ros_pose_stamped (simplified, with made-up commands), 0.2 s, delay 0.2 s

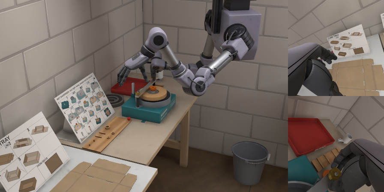R 388 -421 184, 0 0 -100, -10 -100 0, 25, tips 12 25 124, 22 64 125, 5 67 125, -12 41 58, -27 38 53. L 594 425 528, 0 0 -100, -100 0 0, 96, tips 15 12 123, 26 -105 124, 5 -106 125, -16 -106 122, -40 -102 103. Base. Camera 725 1995 1202, -10 -90 -43, -99 12 -1
right_pose: {position: {x: 0.3877, y: -0.4205, z: 0.1840}, orientation: {x: 0.999, y: -0.049, z: 0.000, w: 0.001}}
right_gripper: {position: 0.0252}
right_thumb: {thumb_x: 0.0119, thumb_y: 0.0251, thumb_z: 0.1242}
right_index: {index_x: 0.0220, index_y: 0.0639, index_z: 0.1249}
right_middle: {middle_x: 0.0050, middle_y: 0.0667, middle_z: 0.1255}
right_ring: {ring_x: -0.0116, ring_y: 0.0410, ring_z: 0.0575}
right_little: {little_x: -0.0273, little_y: 0.0382, little_z: 0.0528}
left_pose: {position: {x: 0.5936, y: 0.4248, z: 0.5279}, orientation: {x: -0.707, y: 0.707, z: 0.000, w: 0.000}}
left_gripper: {position: 0.0960}
left_thumb: {thumb_x: 0.0151, thumb_y: 0.0120, thumb_z: 0.1231}
left_index: {index_x: 0.0259, index_y: -0.1054, index_z: 0.1244}
left_middle: {middle_x: 0.0050, middle_y: -0.1062, middle_z: 0.1253}
left_ring: {ring_x: -0.0161, ring_y: -0.1063, ring_z: 0.1217}
left_little: {little_x: -0.0397, little_y: -0.1020, little_z: 0.1032}
base: {forward: 0.0000, left: 0.0000, turn_left: 0.000}

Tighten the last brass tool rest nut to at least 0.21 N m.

right_pose: {position: {x: 0.3860, y: -0.4193, z: 0.1836}, orientation: {x: 0.971, y: 0.237, z: -0.002, w: 0.001}}
right_gripper: {position: 0.0379}
right_thumb: {thumb_x: 0.0131, thumb_y: 0.0194, thumb_z: 0.1243}
right_index: {index_x: 0.0231, index_y: 0.0728, index_z: 0.1250}
right_middle: {middle_x: 0.0050, middle_y: 0.0715, middle_z: 0.1255}
right_ring: {ring_x: -0.0116, ring_y: 0.0400, ring_z: 0.0626}
right_little: {little_x: -0.0273, little_y: 0.0371, little_z: 0.0568}
left_pose: {position: {x: 0.5927, y: 0.4247, z: 0.5273}, orientation: {x: -0.707, y: 0.707, z: 0.000, w: 0.000}}
left_thumb: {thumb_x: 0.0150, thumb_y: 0.0120, thumb_z: 0.1231}
base: {forward: 0.0001, left: 0.0001, turn_left: 0.000}
